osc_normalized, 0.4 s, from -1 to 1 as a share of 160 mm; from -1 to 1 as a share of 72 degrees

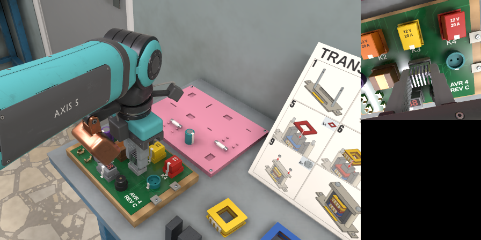R 405 137 58, 1 0 -100, -4 -100 0, 27. Camera 116 -242 541, 57 52 -63, 70 -71 4

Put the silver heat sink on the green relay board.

[-0.009, 0.000, -0.133, 0.000, 0.000, 0.000, 1.00]
